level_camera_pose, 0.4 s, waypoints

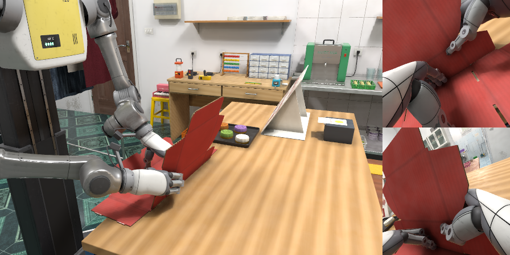R -65 451 772, 36 47 81, 92 -4 -38, 0, tips 19 52 130, 23 72 136, 7 65 134, -11 63 131. L -105 499 864, 3 100 -1, -92 4 40, 103, tips 9 7 133, 25 -111 135, 6 -112 136, -11 -113 131. Base. Camera 1366, -1 35 94, 100 1 0
R484613443536547581592496462000t500500500i500500500m500500500r500500500 L474625466503600499408504540103t500500500i500500500m500500500r500500500 B500500500

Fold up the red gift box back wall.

R484612443529546584588521458001t500499500i500500499m500500499r500502500 L474625466504600499408504539102t501499500i500499500m499495498
